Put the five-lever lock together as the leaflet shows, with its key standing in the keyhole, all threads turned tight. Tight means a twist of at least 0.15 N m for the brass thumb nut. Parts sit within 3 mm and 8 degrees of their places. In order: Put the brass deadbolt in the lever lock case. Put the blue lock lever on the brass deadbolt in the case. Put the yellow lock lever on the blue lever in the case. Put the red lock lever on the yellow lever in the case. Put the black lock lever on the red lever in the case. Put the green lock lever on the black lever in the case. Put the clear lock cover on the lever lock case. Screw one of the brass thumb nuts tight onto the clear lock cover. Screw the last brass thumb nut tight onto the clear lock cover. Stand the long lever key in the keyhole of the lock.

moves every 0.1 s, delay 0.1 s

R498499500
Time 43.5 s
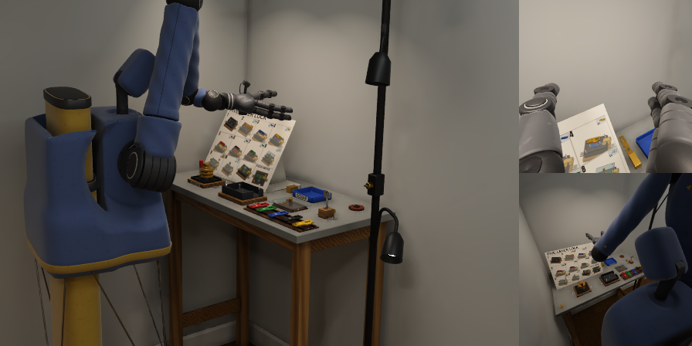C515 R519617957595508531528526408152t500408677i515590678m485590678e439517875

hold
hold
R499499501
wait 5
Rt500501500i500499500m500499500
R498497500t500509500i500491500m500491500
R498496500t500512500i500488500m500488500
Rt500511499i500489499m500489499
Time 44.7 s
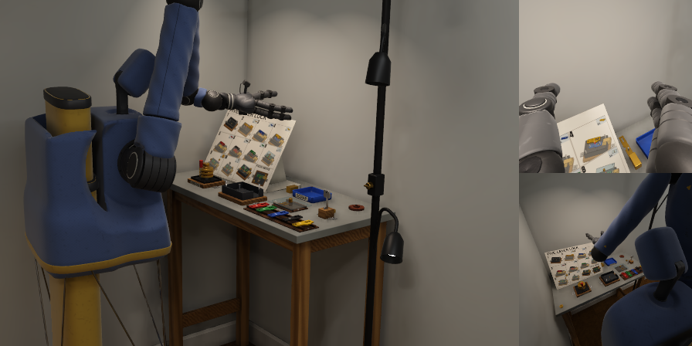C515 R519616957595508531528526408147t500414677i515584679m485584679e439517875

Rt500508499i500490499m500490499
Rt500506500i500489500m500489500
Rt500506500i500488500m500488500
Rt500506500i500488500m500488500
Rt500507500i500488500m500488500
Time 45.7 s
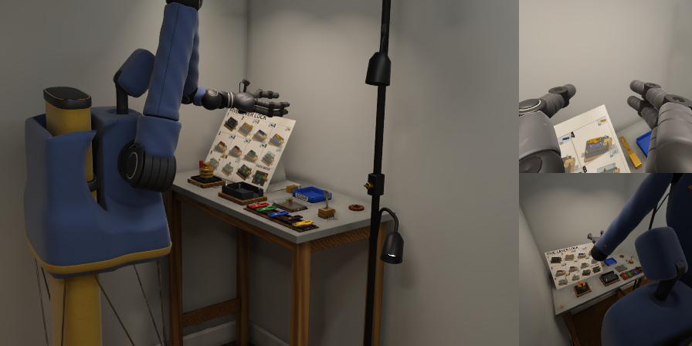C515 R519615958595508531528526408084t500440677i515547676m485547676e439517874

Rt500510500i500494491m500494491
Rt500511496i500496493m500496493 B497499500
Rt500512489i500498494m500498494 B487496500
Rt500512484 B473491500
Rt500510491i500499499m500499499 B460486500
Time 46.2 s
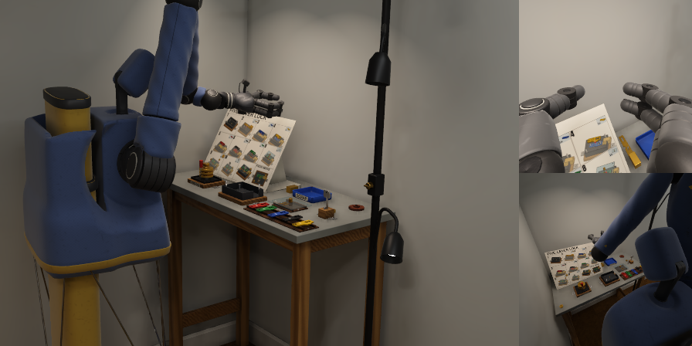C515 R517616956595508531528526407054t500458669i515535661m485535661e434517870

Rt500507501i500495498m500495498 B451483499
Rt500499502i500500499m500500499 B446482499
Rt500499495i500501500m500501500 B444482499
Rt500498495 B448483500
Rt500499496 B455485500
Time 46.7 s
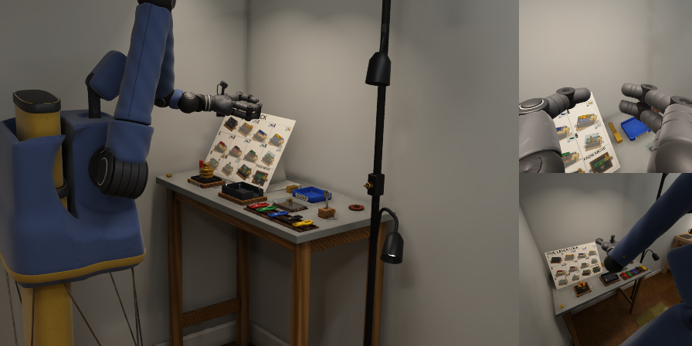C515 R496615934595508531528526407047t500464661i515534660m485534660e413517849

Rt500500499 B465488499
R501501502t500501499 B477493499
hold
Rt500500499
hold
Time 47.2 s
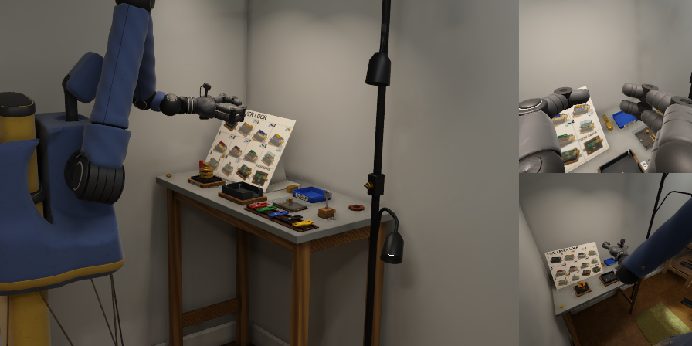C515 R486615924595508531528526407048t500464659i515534660m485534660e406517842

hold
hold
hold
hold
hold
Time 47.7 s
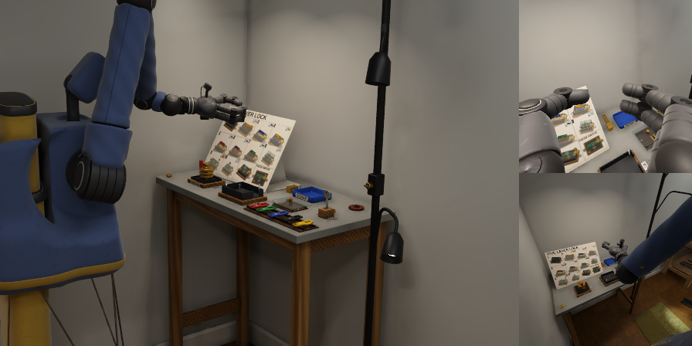C515 R486615924595508530528526407048t500464658i515534660m485534660e406517842

R500505505503499505500
R501512509507498511500
R504520513511497518500
R506524516515497523500
R509524517518497527500e568509457
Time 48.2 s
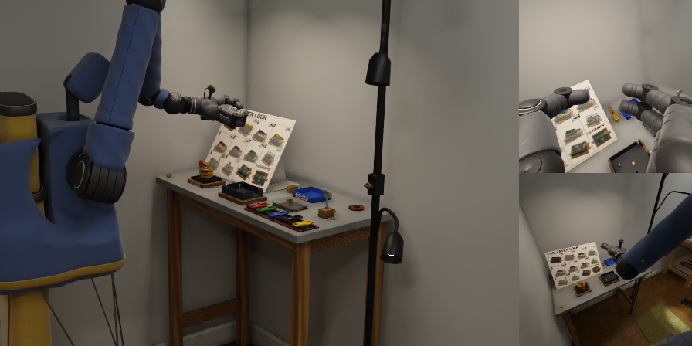C515 R488624930590525536521546414048t500464658i515534660m485534660e423518833

R512524516519498530500e574515449
R517522513520500531500
R524521509521502531500
R532523504521504531500e582542441
R538527499521506531500e577549441
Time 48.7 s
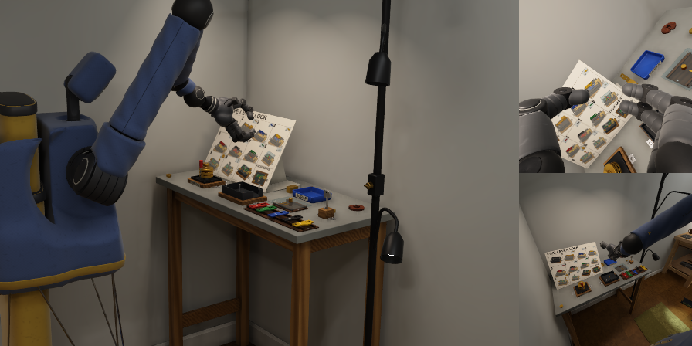C515 R499638936569555548483576438048t500464658i515534660m485534660e462531806

R540532496518508528500e568551449
R538536494513508525500e557550461
R529536495508507519500e542542475
R519532496504505513500e529532487
R510524499501503508500e519521495
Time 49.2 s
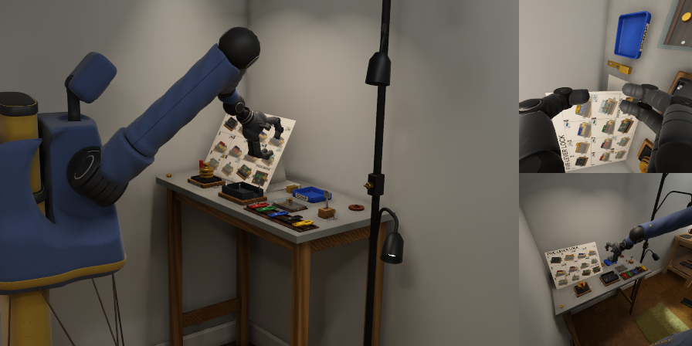C515 R516656934552568552446573459048t500464658i515534660m485534660e488553791

R504516500500502504500
R500508500500501502500
R499502500
hold
hold
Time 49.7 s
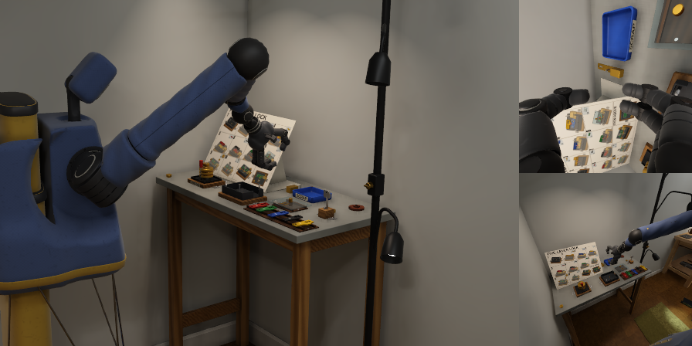C515 R518662933548571552440570461048t500464658i515534660m485534660e491556791

R504506506498499502500t500499502i500504505m500504505
R511514513494499507500t500495511i500512518m500512518
R519525520488499515500t500487517i500513516m500513516
R523531524483498522500t500488514e513519545
R522531524481498525500
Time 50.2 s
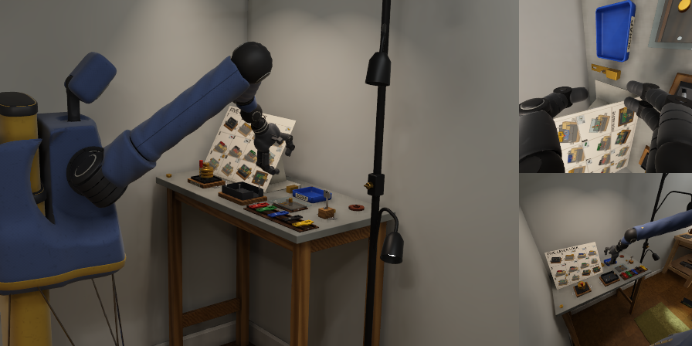C515 R525673941531587539429548449073t500452675i515548677m485548677e495562804

R520528523481498524500t500497502
R518527522484498522500t500500499
R516526521486498519500t500500499
R512520518490499512500
R507511515495500506500
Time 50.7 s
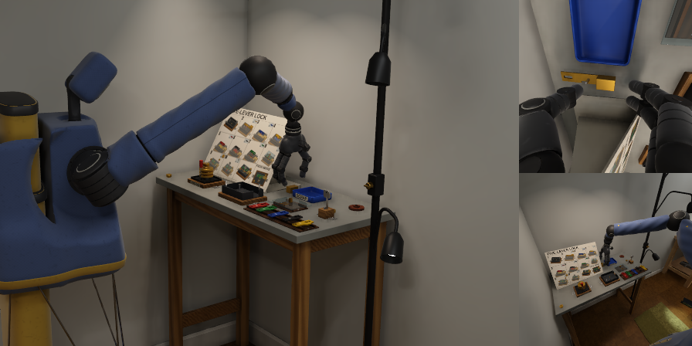C515 R534688952494599513421503439076t500450676i515549678m485549678e496576838

R503504508498500502500
hold
hold
hold
R499500499
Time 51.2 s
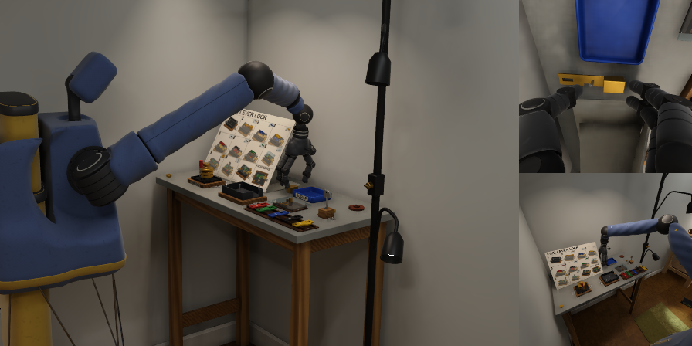C515 R535690954491599511421500439076t500450676i515549678m485549678e495578842

R498502498500501500500
R498504498
R498505499
R499507499
R499509500
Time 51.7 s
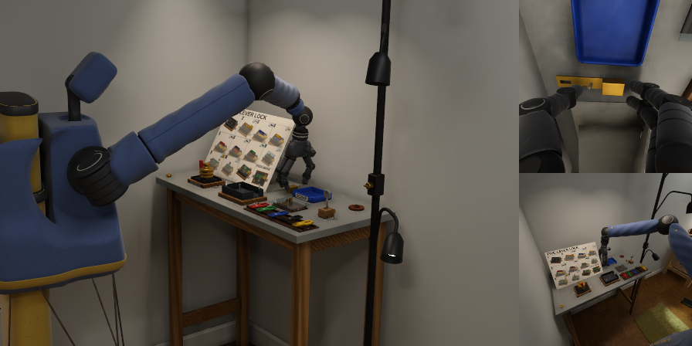C515 R535693953491599511420500440076t500450676i515549678m485549678e497579841

R499507500
R498504500
hold
hold
R499500500500501500500t500504498i500494494m500496497
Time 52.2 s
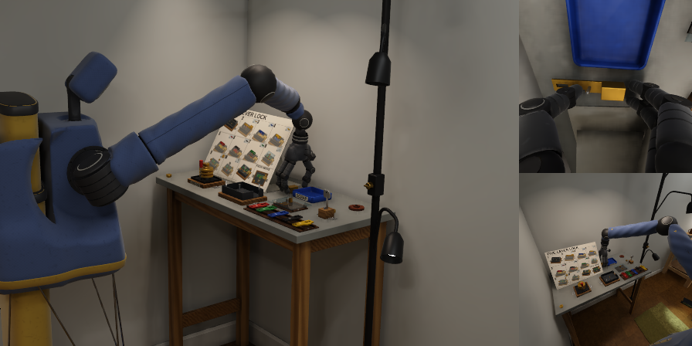C515 R535695953492599511420500440076t500449676i515548678m485549678e497580841

Rt500510490i500493492m500495496
Rt500507493i500494493m500493493
Rt500505493i500496494m500495493
Rt500503500i500498500m500499501
Rt500508501i500495501m500497503
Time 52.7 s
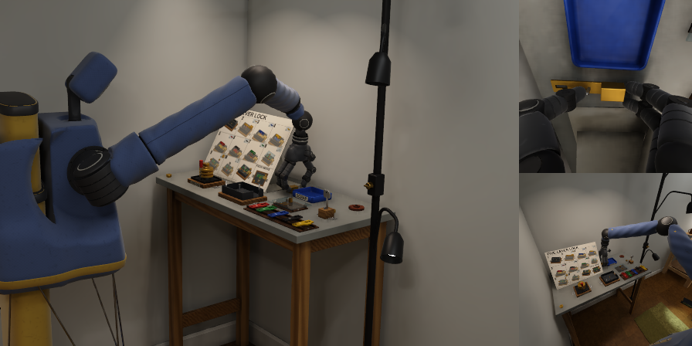C515 R535695952491599511420500440062t500457669i515541669m485542672e498581841

Rt500514499i500491500m500492502
Ri500489499m500490499
Rt500513496i500489497m500490497
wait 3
R499499501t500507498i500495499m500495499
R499500501t500500501i500500501m500500501
Rt500501500i500499500m500499500
R498501500t500501499m500501500
